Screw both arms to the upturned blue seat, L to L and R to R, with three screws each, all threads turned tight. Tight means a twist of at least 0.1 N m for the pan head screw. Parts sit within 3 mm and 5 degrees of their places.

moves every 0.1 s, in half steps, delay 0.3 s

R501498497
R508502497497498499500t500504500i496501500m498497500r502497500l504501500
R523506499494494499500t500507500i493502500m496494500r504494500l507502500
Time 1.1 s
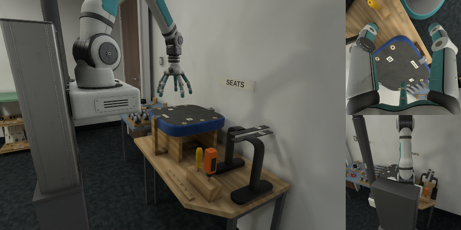C518 R504542494500600500453500588158t500410647i585472647m553573647r447573647l415472647e459411433

R547512503489488498500t500510500i491503500m494492500r506492500l509503500
R575520506481482496500t500510500i491503500m494492500r506492500l509503500
R593528506475478495500t500508500i490503500m494492500r506492500l510503500
R598530508472476494500t500506500i490503500m494492500r506492500l510503500
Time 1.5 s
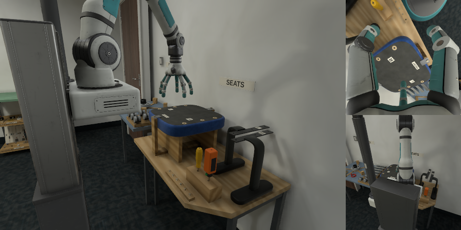C518 R508543494501600497450503587152t500416647i580474647m549568647r451568647l420474647e460412435

R598530508472476494500t500505500i490504500m494491500r506491500l510504500
R600528507474476493500t500506500i491503500m494492500r506492500l509503500
R600528507474474493500t500507500i496501500m498497500r502497500l504501500
R598528508474474493500t500508500i496501500m498497500r502497500l504501500
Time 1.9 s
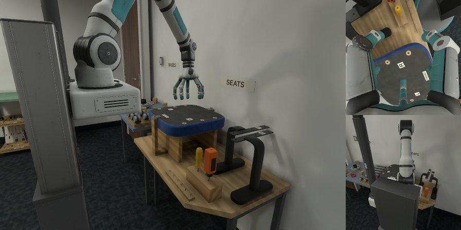C518 R528549496505598479437520575128t500427647i567478647m542558647r458558647l433478647e472421447

R598530508474476493500t500501500i494502500m496495500r504495500l506502500
R600530507474476493500t500512500i476508497m485479497r515479497l524508497
R597530506474476493500t500499500i500500499m500500499r500500499l500500499
R594528505474476493500t500500499i507498500m504506500r496506500l493498500
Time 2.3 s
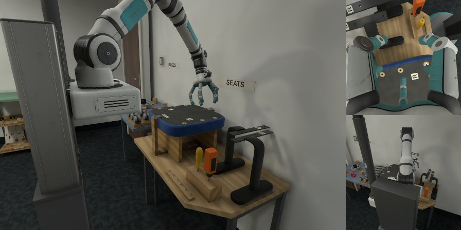C518 R549555497514591462426535557113t500435647i561480647m538552647r462552647l439480647e485435459

R577522505480478494500m507510501r493510501
R554514503485484495500
R529506500492492495500
hold
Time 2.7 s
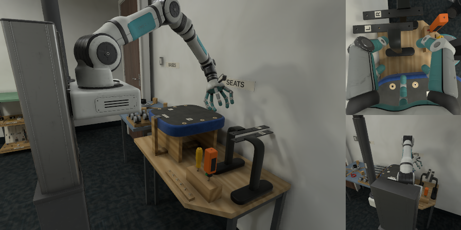C518 R572562499525581447419547534108t500437646i558481647m536549647r464549647l442481647e497456468

R501498497
hold
hold
hold
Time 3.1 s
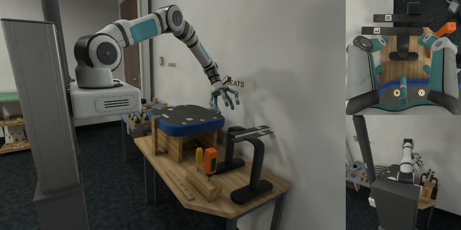C518 R576563499528579445418550530109t500437646i560481647m537550647r463550647l440481647e498460470

hold
R498496494
hold
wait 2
R503508491
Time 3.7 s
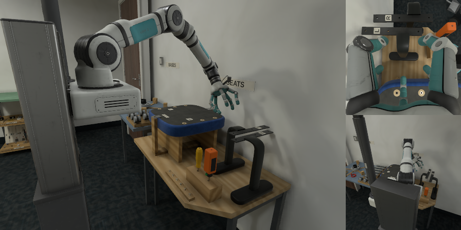C518 R576563499529579446419550530109t500437646i560481647m537550647r463550647l440481647e498460469

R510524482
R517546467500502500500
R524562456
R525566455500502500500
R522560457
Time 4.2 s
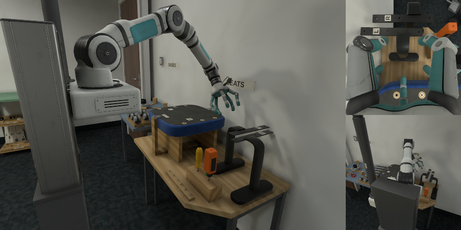C518 R577567496528579446419550530109t500437646i560481647m537550647r463550647l440481647e500462469

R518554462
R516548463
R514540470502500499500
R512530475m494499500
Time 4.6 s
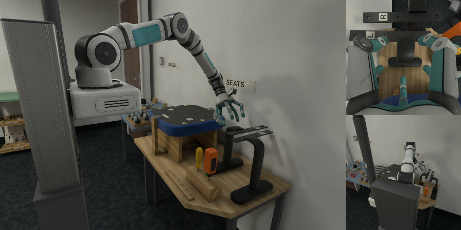C518 R582581487527579445419550531110t500437646i560481647m537551647r463550647l440481647e505470467

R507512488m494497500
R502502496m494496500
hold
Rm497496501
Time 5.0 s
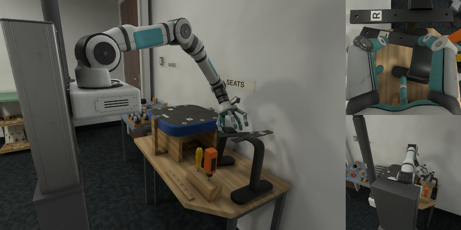C518 R585588482527579445419549531112t500437646i560481647m540554646r463550647l440481647e508473466

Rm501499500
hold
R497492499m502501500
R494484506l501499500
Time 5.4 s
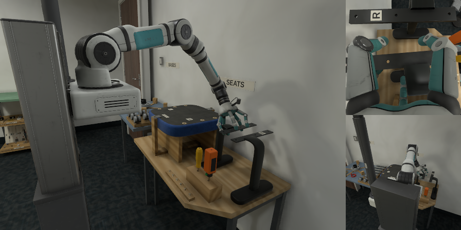C518 R585589482527579445419550531108t500437646i560481647m534550647r463550647l440481647e508473466

R488468518m501501500
R482450531
R477436539
R476428544
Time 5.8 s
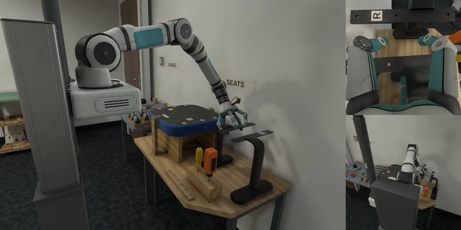C518 R585587483527579445419550531109t500437646i560481647m536550647r463550647l440481647e507472466

R475428545m499498500
R475432542
R480446535
R486462523
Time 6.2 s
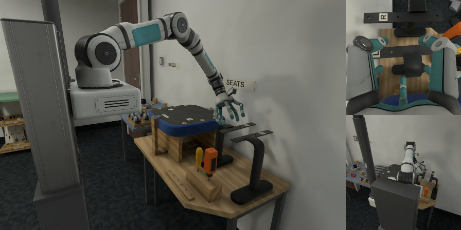C518 R580573492528579445419550531110t500437646i560481647m537551647r463550647l440480647e501464469

R492478510
hold
hold
hold
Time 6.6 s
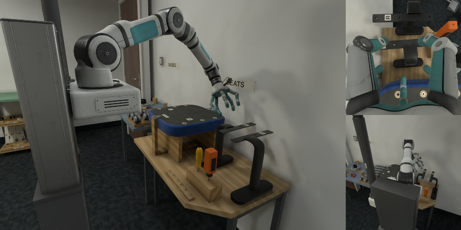C518 R576563499528579445419550531110t500437646i560481647m537551647r463551647l441480647e498461470

R499498498
R498500497
R495510492500498500500
R491522482500496500500
R484544472500492500500
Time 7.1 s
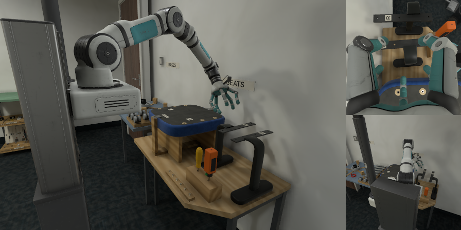C518 R576563500527579445419550531110t500437646i560481647m537551647r463551647l441480647e498461470

R479562464500490500500
R481564467500492500500
R488556474500494500500
R497552481
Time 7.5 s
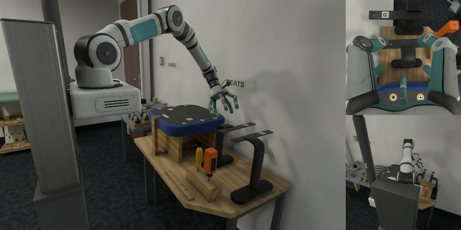C518 R574570496530579446418550527110t500437646i560481647m537551647r463551647l441480647e498461470

R502548484
R502542489
R502530492
R501516494
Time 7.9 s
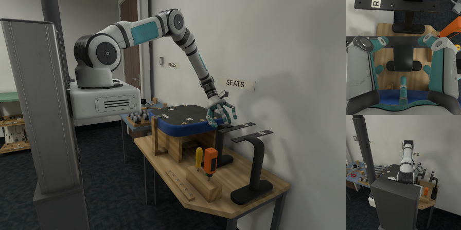C518 R572584491531579447417550524110t500437646i560481647m537551647r463551647l441480647e500465470

hold
hold
hold
Rt500504500i497501500m498497500r502498500l503502500
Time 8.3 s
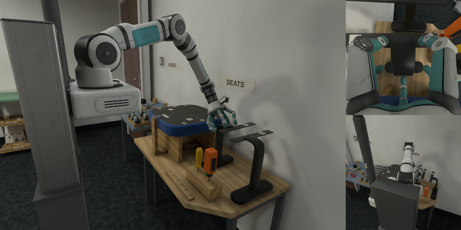C518 R573589490532579447417550524110t500437646i560481647m537551647r463551647l441480647e501468471

Rt500505500i495502500m497496500r503496500l505502500
Rt500505500m497496500
Rt500505500i495502500m497496500r503496500l505502500
Rt500505500i495501500m497496500r503496500l505502500
Rt500505500i495501500m497496500r503496500l505502500
Rt500505500i495501500m497496500r500500499l505501500
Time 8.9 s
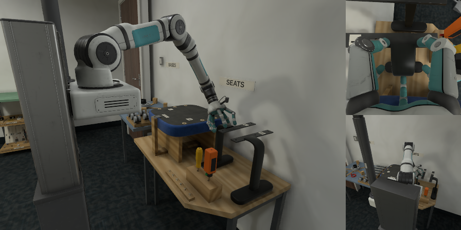C518 R573589490532579447417550524101t500441646i556482647m535547647r466548647l444482647e501468471

Rt500505500i495502500m497496500l505501500
Rt500505500i495502500m497496500r499501500l505501500
Rt500499500i495502500m497496500l505502500
Ri501500500m497496500l505502500
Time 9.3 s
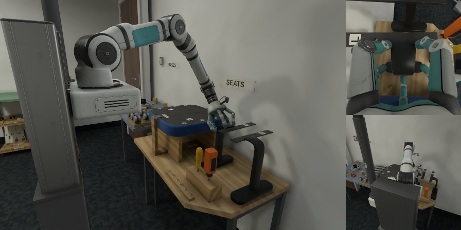C518 R573589490532579447417550524092t500448646i551483647m531543647r467545647l450484647e501468471

Ri501499500m497496500l505502500
Rm497496500l505502500
Rm497496500l505502500
Rm497496500l505502500
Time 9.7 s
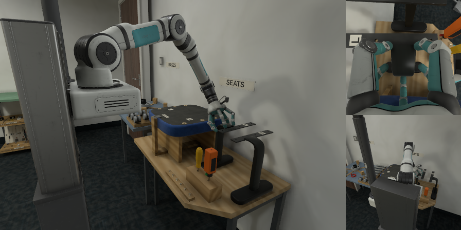C518 R573588490532579447417550524089t500449646i548485647m528538647r466547647l456485647e501468471

Rm497496500l505501500
Rm497496500l505501500
Rm497496500l505501500
Rm497496500l505502500
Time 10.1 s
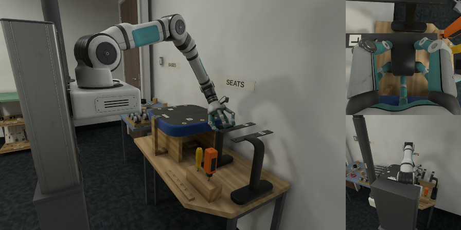C518 R573589490532579447417550524085t500448646i549484647m524533647r466547647l462488647e501468471

Rm497496500l505502500
Rm497496500l505502500
Rm497496500l505502500
Rm497496500l505502500
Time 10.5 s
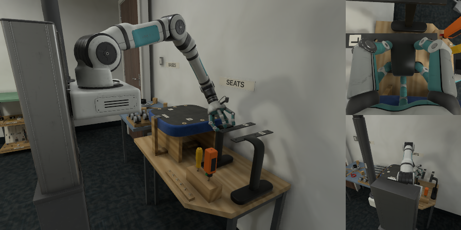C518 R573589490532579447417550524081t500448646i549484647m521529647r466547647l467489647e501468471

Rm497496500l505502500
Rm497496500l505502500
Rm497496500l505502500
Rm497496500l506501500
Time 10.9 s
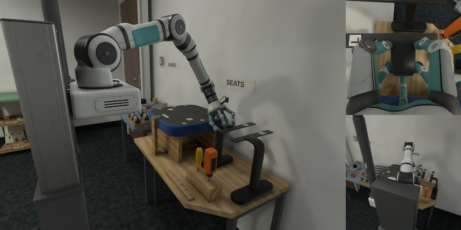C518 R573589490532579447417550524077t500448646i549484647m518524647r466547647l473491647e501468471

Rm497496500l501500500
Rm497495500l500500499
Rt500501500i498501500m498498499r501498500l504502498
Rt500505499i493503498m496495496r504494499l509503496
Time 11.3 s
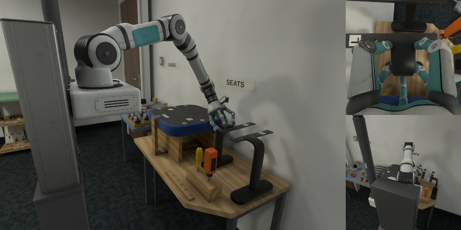C518 R573589490532579447417550524073t500448646i549484647m514519647r466547647l478493648e501468471

Rt500509499i488504498m494492494r508490499l513504495
Rt500509499i487504498m493491494r509488499l513505494
hold
Ri488503498
Rr508489498
hold
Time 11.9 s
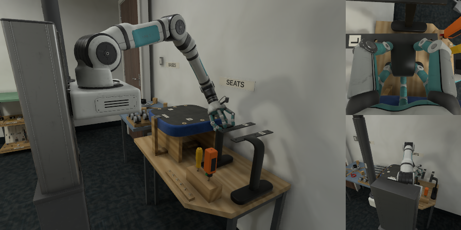C518 R573589490532579447417550524069t500450646i547485646m512516646r467546646l481494646e501468471

R498492497t500507499i489503498m494493496r507490499l510504495
R499484498t500506499i490503498m495494497l509504496
R500464500r507491499
R498442501t500505499i491502498r507490498
R498416501m496493496l510502495
R497396499t500504499i492501499r507490499
R499380498r507491499
